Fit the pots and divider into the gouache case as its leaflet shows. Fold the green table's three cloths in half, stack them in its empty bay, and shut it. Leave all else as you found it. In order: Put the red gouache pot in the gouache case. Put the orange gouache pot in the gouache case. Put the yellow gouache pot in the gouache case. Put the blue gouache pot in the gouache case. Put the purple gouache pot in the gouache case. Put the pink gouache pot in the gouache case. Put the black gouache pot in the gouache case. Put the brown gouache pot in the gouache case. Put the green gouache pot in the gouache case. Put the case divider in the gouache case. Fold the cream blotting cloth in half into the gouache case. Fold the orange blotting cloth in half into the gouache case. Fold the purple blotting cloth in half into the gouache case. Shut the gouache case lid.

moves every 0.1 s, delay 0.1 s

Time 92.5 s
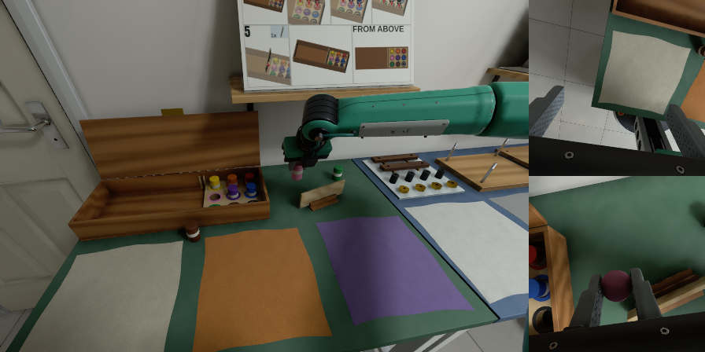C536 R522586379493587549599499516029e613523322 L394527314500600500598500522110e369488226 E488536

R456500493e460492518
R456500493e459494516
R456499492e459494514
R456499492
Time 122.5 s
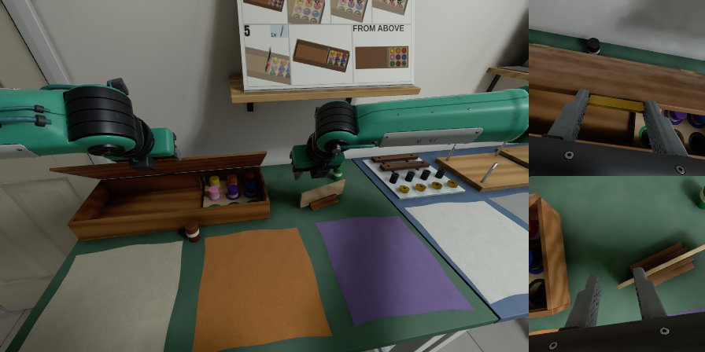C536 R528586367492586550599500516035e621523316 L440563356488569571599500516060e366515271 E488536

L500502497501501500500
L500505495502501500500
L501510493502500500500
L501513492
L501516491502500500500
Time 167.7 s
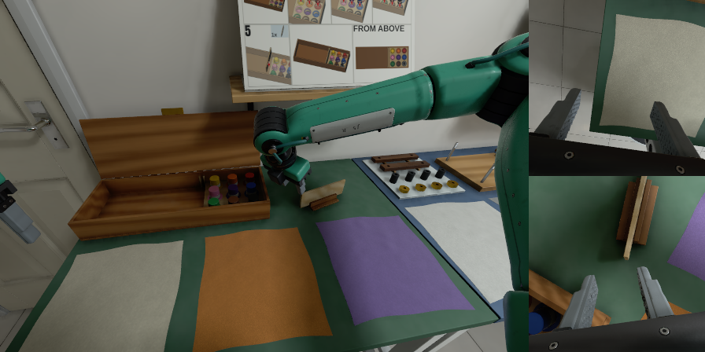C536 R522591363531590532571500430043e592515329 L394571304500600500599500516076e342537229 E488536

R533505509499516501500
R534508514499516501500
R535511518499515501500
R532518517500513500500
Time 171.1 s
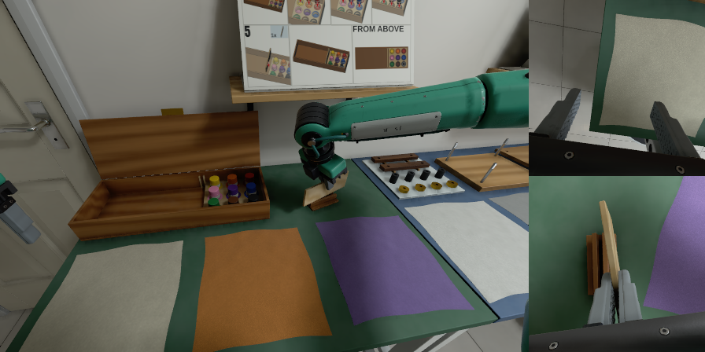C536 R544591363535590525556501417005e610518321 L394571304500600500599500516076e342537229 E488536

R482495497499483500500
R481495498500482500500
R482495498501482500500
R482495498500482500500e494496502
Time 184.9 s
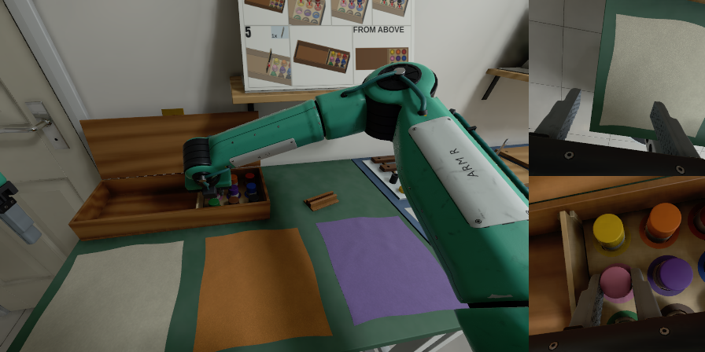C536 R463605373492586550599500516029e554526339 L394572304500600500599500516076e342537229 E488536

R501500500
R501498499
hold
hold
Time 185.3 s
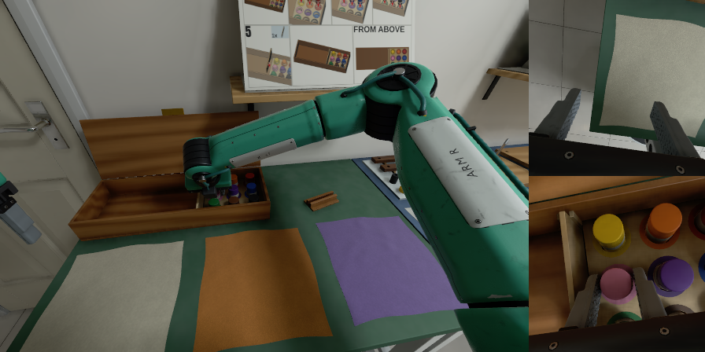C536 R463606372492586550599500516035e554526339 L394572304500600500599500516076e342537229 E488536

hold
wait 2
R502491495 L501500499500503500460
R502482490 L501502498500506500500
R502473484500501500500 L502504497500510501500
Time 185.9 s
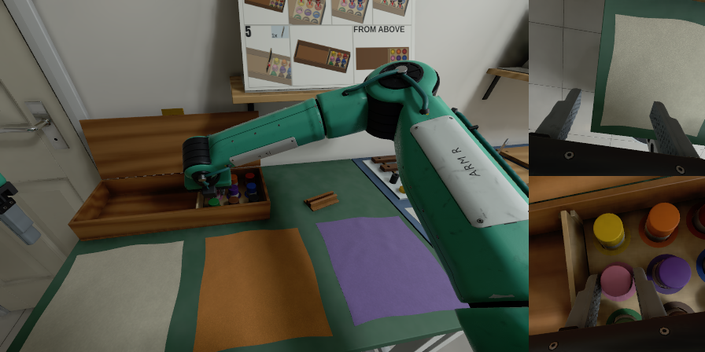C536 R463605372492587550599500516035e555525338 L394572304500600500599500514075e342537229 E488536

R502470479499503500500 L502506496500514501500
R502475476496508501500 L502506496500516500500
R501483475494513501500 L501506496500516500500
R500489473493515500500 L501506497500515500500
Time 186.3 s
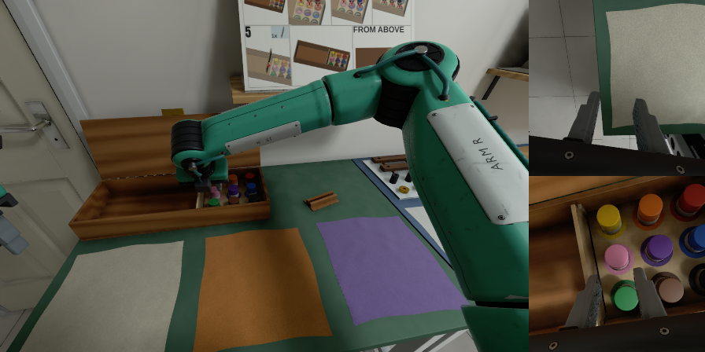C536 R463593363495588547600501508035e556519336 L394575302500600500600500493036e341538229 E488536

R500490473493516500500 L501507497500515500500
R500490472492516500500e487493495 L502506496500515500500
R499492472492516500500e487494495 L502506496500515500500
R498495475494516502500 L502506496501515500500
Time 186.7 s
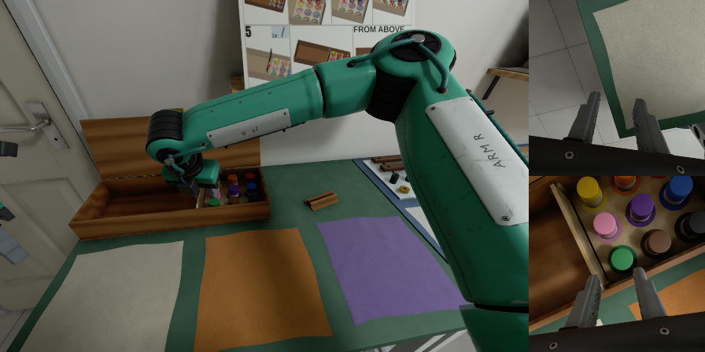C536 R463590353504592539599501488035e551515334 L394578301500600500597500474036e341540228 E488536

R498498477495516503500 L501506496501515500500
R497501478496516503500 L502506496500516500500
R497502479496516504500 L502506497500516500500e500501499
R496504479496516504500 L502507497500515500500e500500498
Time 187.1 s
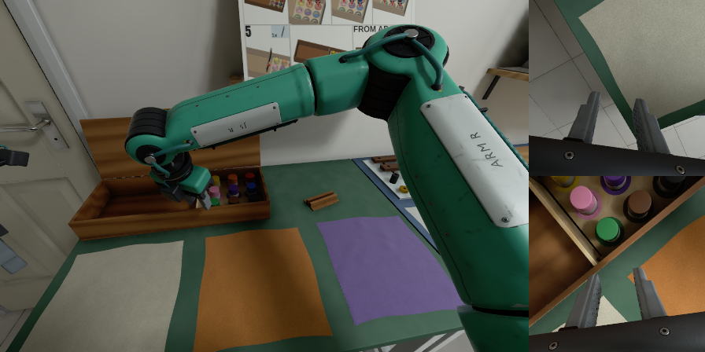C536 R461589342509595529593502463035e547514333 L395581300500600500587500450036e340542226 E488536

R496504479496516504500 L502506496500515500500
R496504479496516504500 L501506496500515501500
R496504480496516504500 L501506496500515500500
R496504480496517504500 L502506496500515500500
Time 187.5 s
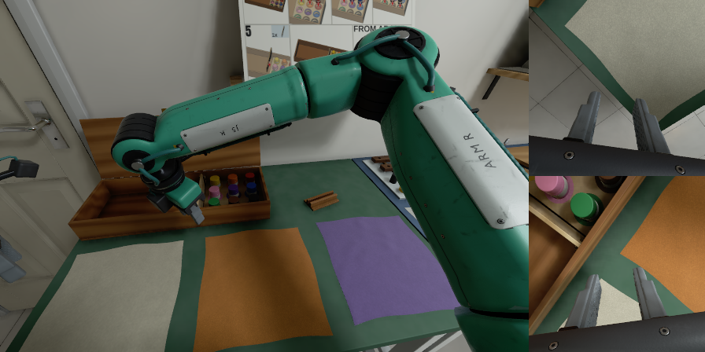C536 R459590334510597522581505442035e544514332 L395584299500600500574500433036e340543225 E488536

R495504479497517504500 L502506496500516500500
R495504479497516504500e493499498 L502506496500516500500
R496504479496516504500e494499498 L501506496500515500500
R496503479496516504500 L501506497500515500500
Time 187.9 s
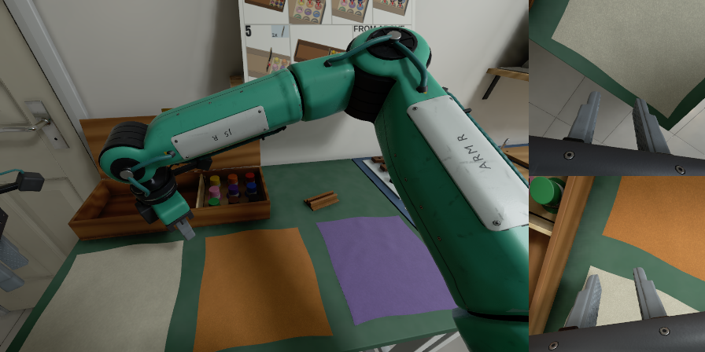C536 R457592327509598516567506426035e541514332 L395586298500600500559500419036e340545224 E488536

R495504479496516504500 L502506497501515500500
R495504480496516504500 L502506497501515500500
R495504480496516504500 L502506497500515501500
R495503480497516504500 L502506497500515501500
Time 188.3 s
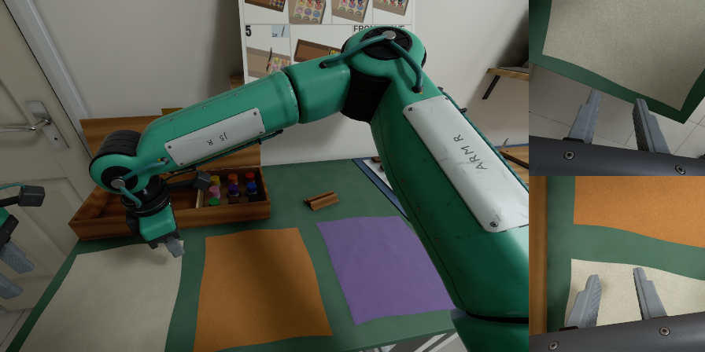C536 R455594317506600507544504410035e539514331 L395590297500600500537500407036e340547223 E488536

R495504480497516504500 L502508497500515500500
R495506481496516504500 L502514497500512500500
R496511482496515504500 L503521497500508500500e499504498
R496523485498509503500 L505529498e499503499
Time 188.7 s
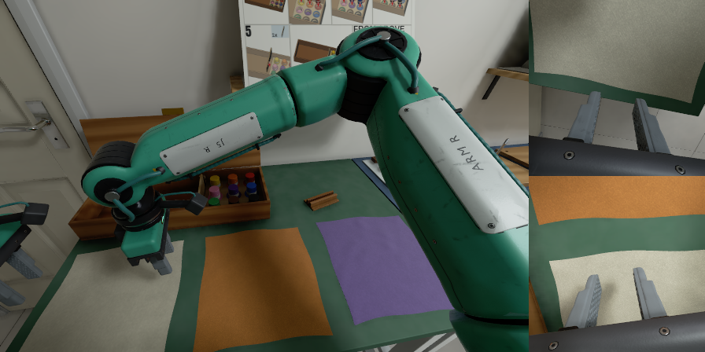C536 R452597310502600501522501403035e538514331 L396595296500600500519500402036e339548223 E488536

R496532487 L505533499
R496532491500500500500 L504530499
R498523494 L503521500
R500512497 L503510499
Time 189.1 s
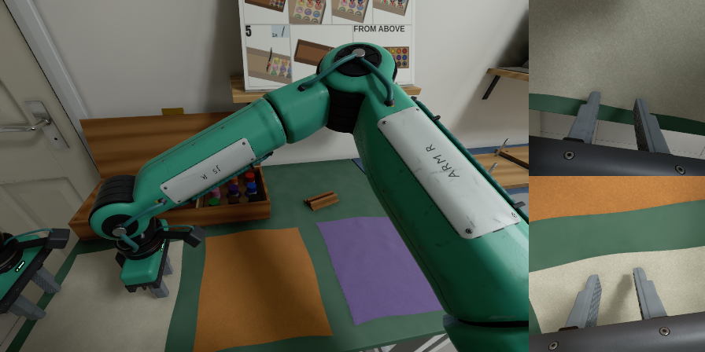C536 R450608305500600500517500401035e533519332 L397607296500600500517500401036e339550223 E488536

hold
L501499499
R501499499
hold
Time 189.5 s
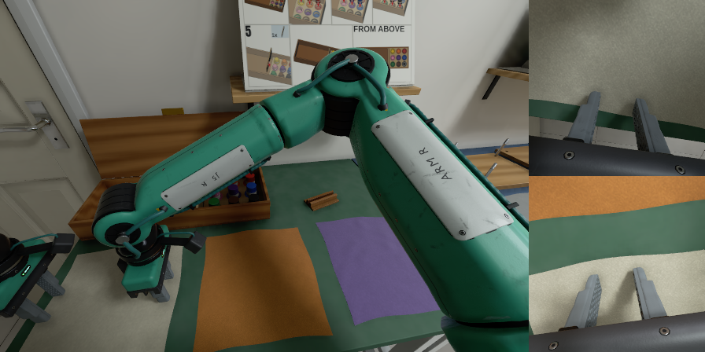C536 R450611305500600500517500401035e531520332 L397610296500600500517500402036e339551224 E488536

hold
L502499500
hold
L502499500
hold
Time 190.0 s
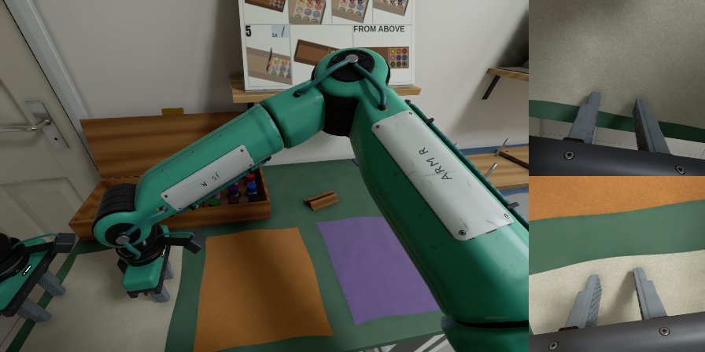C536 R450611304500600500517500401035e531520332 L398610296500600500517500402036e339551224 E488536

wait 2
R501503499 L501503499
R501507500 L501507499
R501508500 L501507499
R501505500 L501504500
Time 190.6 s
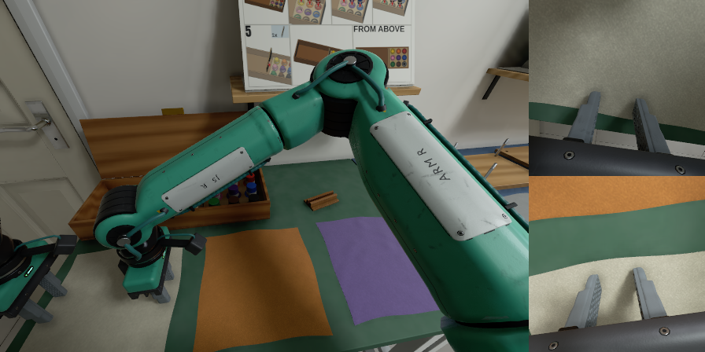C536 R450613305500600500517500401035e531521332 L398611296500600500517500402036e339551224 E488536

R501502499
L501500499
hold
hold
L501500500
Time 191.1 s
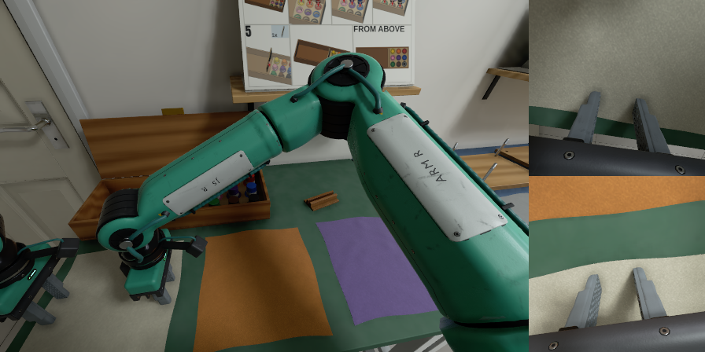C536 R450614305500600500517500401035e531522332 L398613296500600500517500402036e339552224 E488536

hold
L501500499
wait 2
R501500499500500500495 L501500500500500500495
hold
L501500499
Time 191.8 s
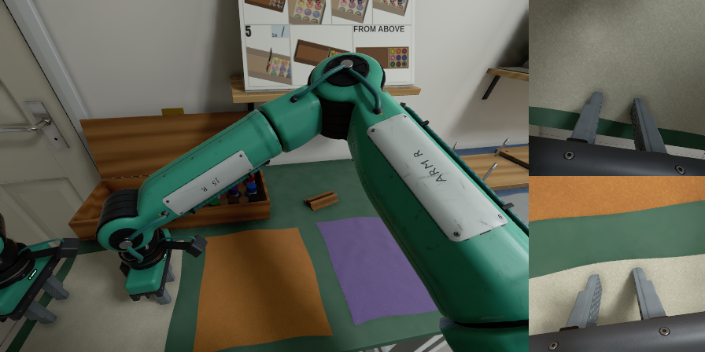C536 R450614305500600500517500401034e530522332 L398613296500600500517500402032e339552224 E488536

hold
R501500500500500500495 L501500499500500500494
hold
hold
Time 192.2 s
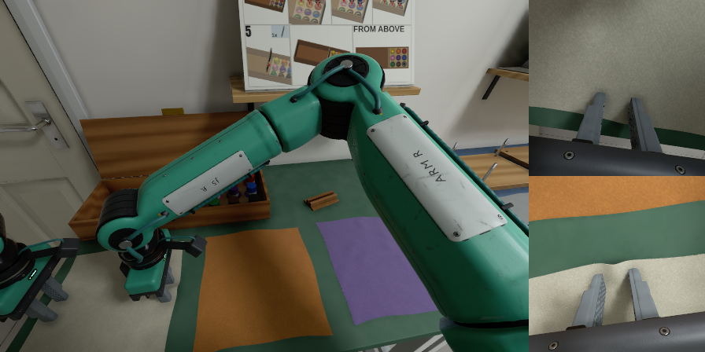C536 R450614305501600500517500401026e530522332 L398613296500600500517500402026e339552224 E488536

R501500500501500501495 L501500499500500500495
hold
R501500500500500500500
hold
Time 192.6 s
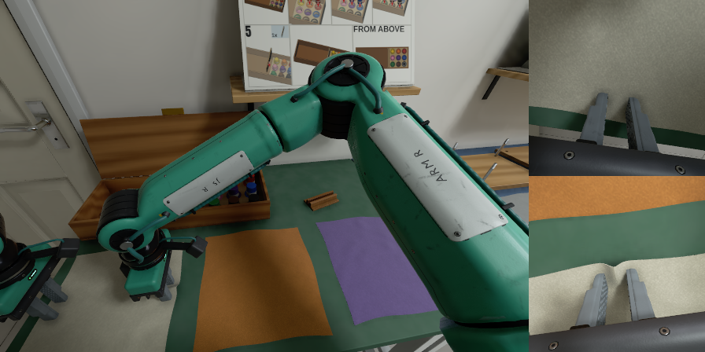C536 R450614305500600501517501402021e531522332 L398613296500600500517500402021e339552224 E488536

R501500500500500500494 L501500499500500500495
hold
hold
hold
R501500499500500500495 L501500500500500500495
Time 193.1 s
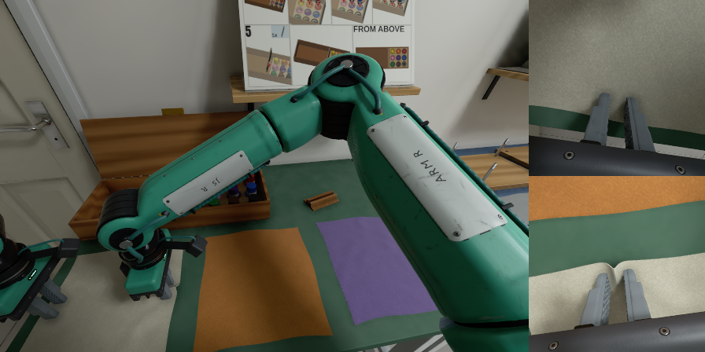C536 R450614305500600500517500402016e531522333 L398613296500600500517500402016e339552224 E488536

hold
L501500500500500500497
L501500499500500500494
R502500500500500500496
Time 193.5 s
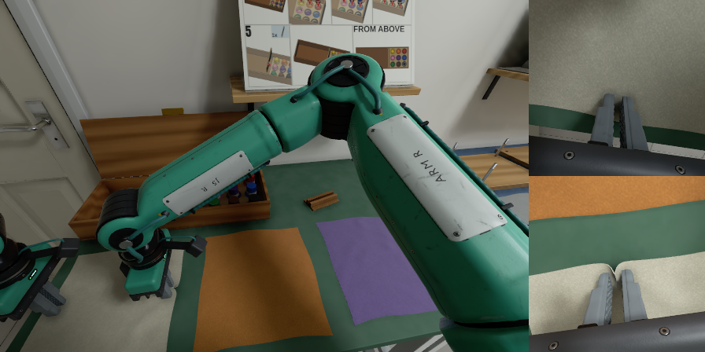C536 R450614305500600500517500402011e531522333 L398613296500600500517500402007e339552224 E488536

L501500499500500500507
hold
hold
R501501499
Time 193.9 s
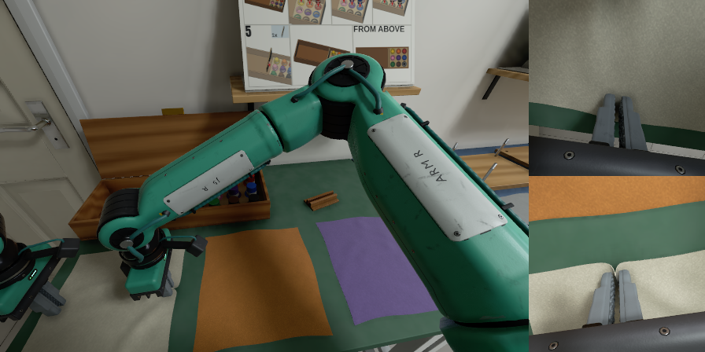C536 R450614305500600500517500402006e531522333 L398613296500600500517500402006e339552224 E488536

hold
R501500499501500500495 L501500499500500500495
hold
R501501499500500500500
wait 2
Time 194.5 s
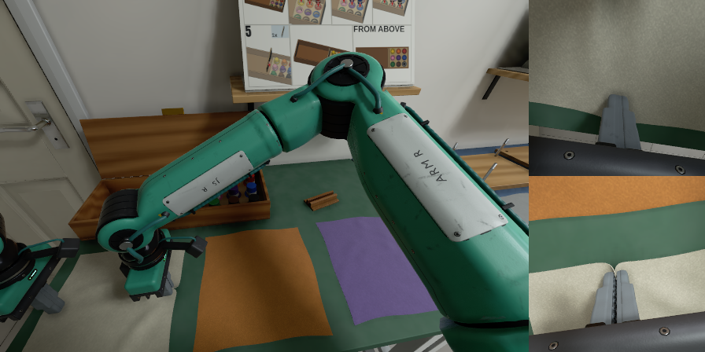C536 R450614305500600501517501402002e530522332 L398613296500600500517500402000e339552224 E488536

hold
L500496500
L500494499500500500540
L501494499500500500540
L502497499500500500536
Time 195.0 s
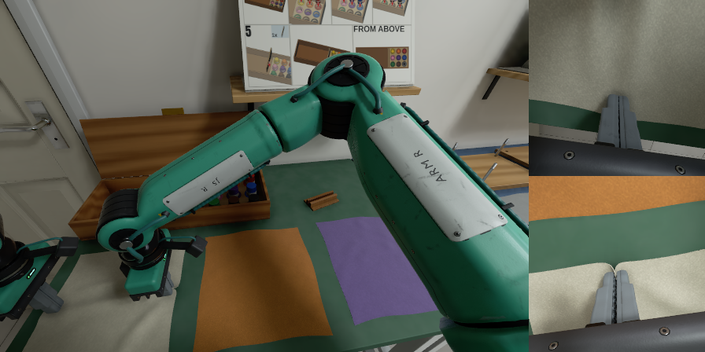C536 R450614305500600500517500402002e531522332 L398612296500600500517500402010e339552224 E488536

hold
hold
L501501500
L501504500
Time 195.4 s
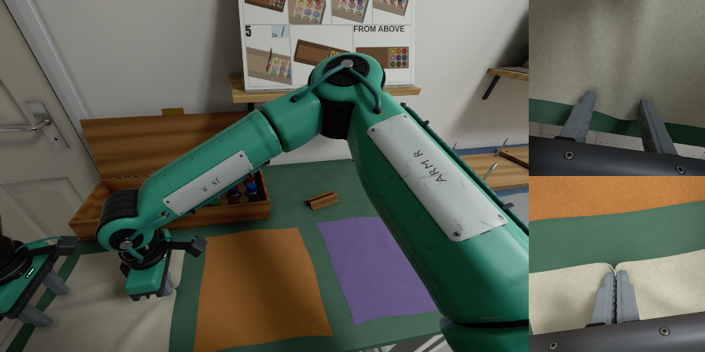C536 R450614305500600500517500402002e531522332 L398611296500600500517500402046e339551224 E488536

L501504500
L500503499
L500502499
hold
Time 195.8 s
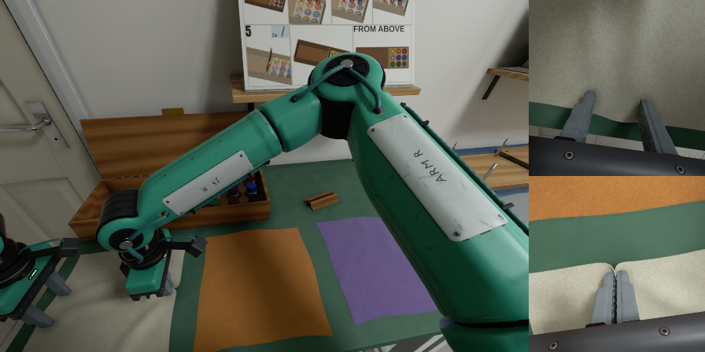C536 R450614305500600500517500402002e531522332 L398613296500600500517500402046e339552224 E488536

hold
L500501499500500500495
hold
hold
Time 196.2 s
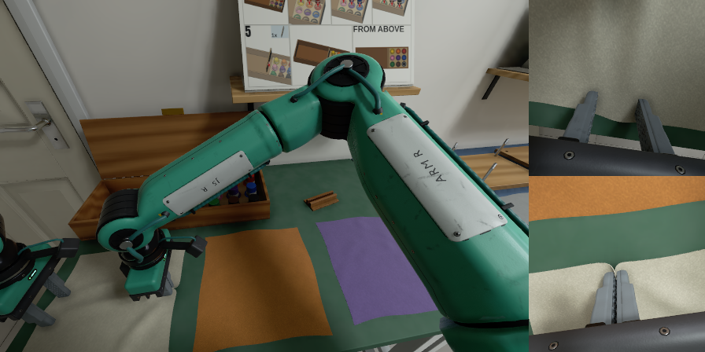C536 R450614305500600500517500402002e530522332 L398613296501600500517500402041e339552224 E488536

hold
L501501499500500501494
hold
hold
hold
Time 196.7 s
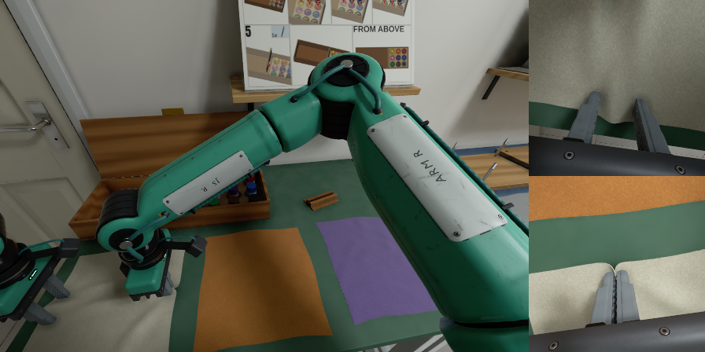C536 R450614305500600500517500402002e530522332 L398613296500600500517500402036e339552224 E488536

L501501499500500500495
hold
hold
hold
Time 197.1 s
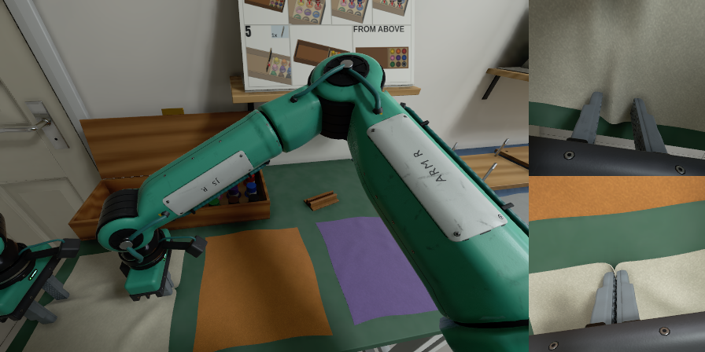C536 R450614305500600500517500402002e530522332 L398613296500600500517500402032e339552224 E488536

L501501500500500500494
hold
hold
hold
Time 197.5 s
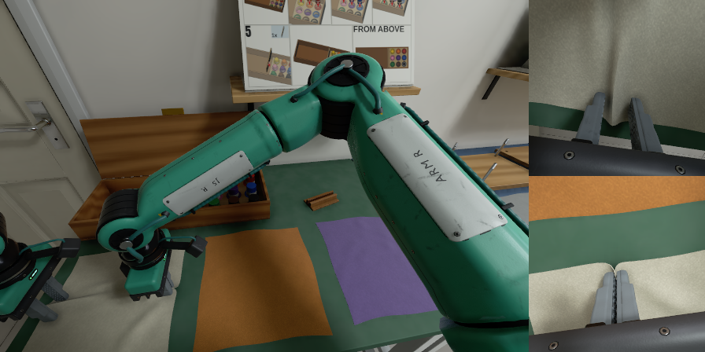C536 R450614305500600500517500402002e530522333 L398613296500600500517500402026e339552225 E488536

L500501499500500500494
hold
hold
hold
L501501499500500500495
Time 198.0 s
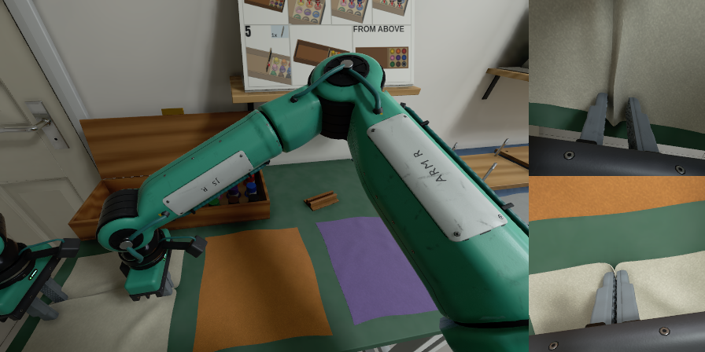C536 R450614305500600500517500402002e530522332 L398613296500600500517500402021e339552224 E488536

hold
hold
hold
L501501499500500500494
hold
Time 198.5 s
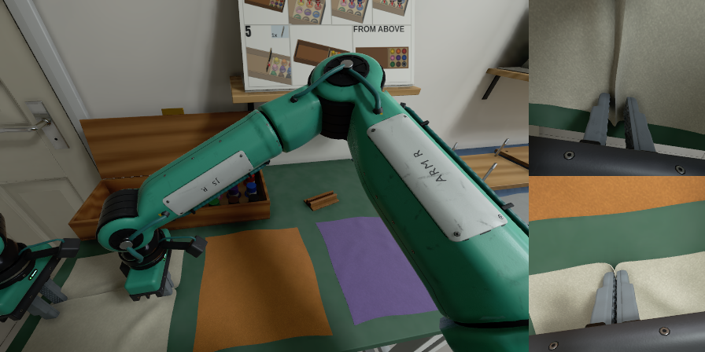C536 R450614305500600500517500402002e530522332 L398613296500600500517500402017e339552224 E488536

hold
hold
L500501499500500500497
L500501499500500500497
L500501499500500500497
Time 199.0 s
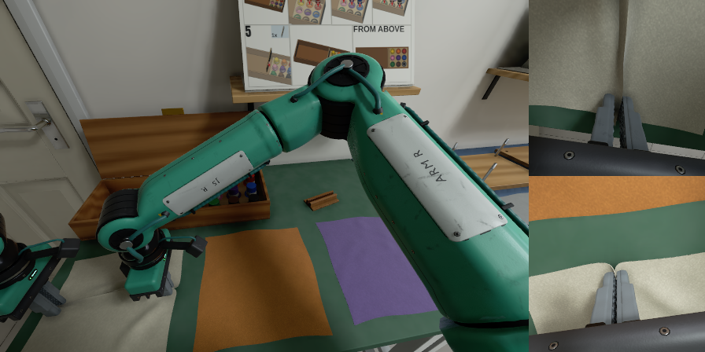C536 R450614305500600500517500402002e530522332 L398613296500600500517500402007e339552224 E488536

hold
L501501499
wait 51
E508500
E532500
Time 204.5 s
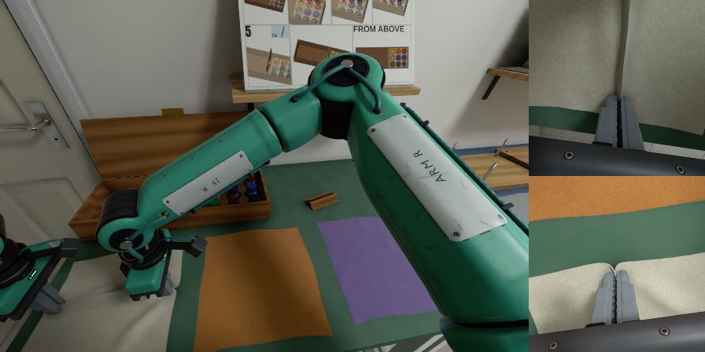C536 R450614305500600500517500402002e531522332 L398613296500600500517500401002e339552224 E488536

E564500
E594500
E608500
E603500
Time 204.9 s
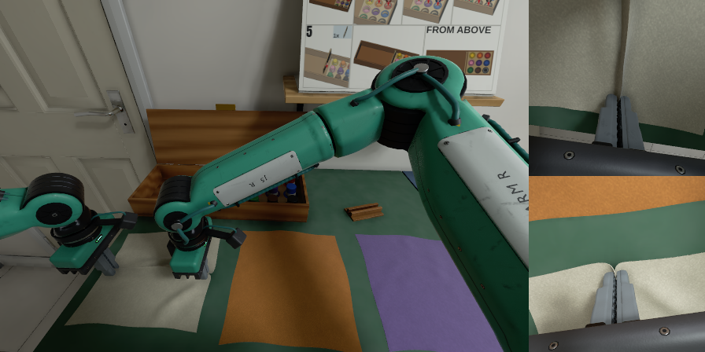C536 R472614315500600500491500400002e557522321 L419613320500600500491500400002e344552266 E503536

E577500
hold
hold
hold
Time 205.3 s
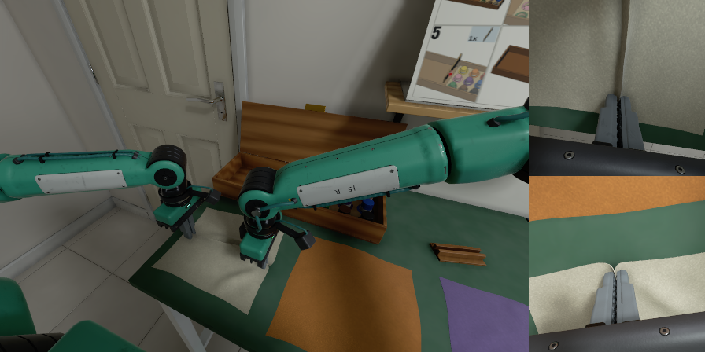C536 R500614320500600500460500408002e583522299 L452613341500600500460500408002e364552313 E521536

hold
hold
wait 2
R501499499500504500500 L500499499500504500500
R501496499500508500500e498494498 L500497499500508500500
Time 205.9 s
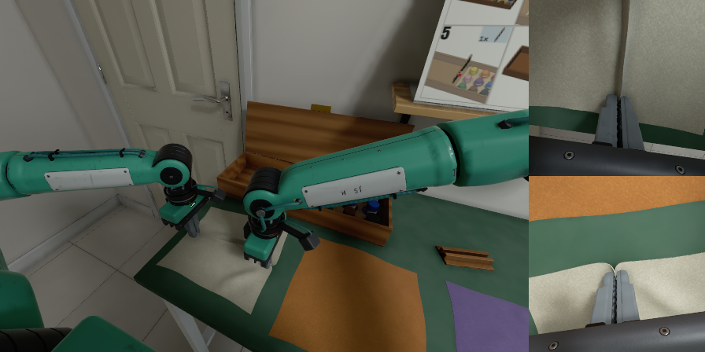C536 R501614320500600500459500409002e584522298 L453613342500600500459500409002e365552315 E522536

R500493499500512500500 L500494499500512500500
R500490498500515500500 L500490499500515500500
R500489499500517500500 L501489499500517500500
R501490499500517500500 L501489499500517500500
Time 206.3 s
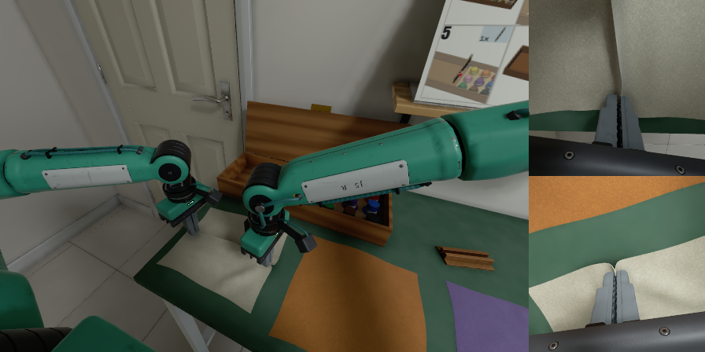C536 R501612319501600500445500416002e583519296 L453611342500600500445500416002e365552315 E522536

R501490499500517500500 L500489499500517500500
R500490499501517500500 L500490499500517500500e501495500
R500490498501518500500 L500490499501517500500
R501490498500518500500 L500489499501518500500
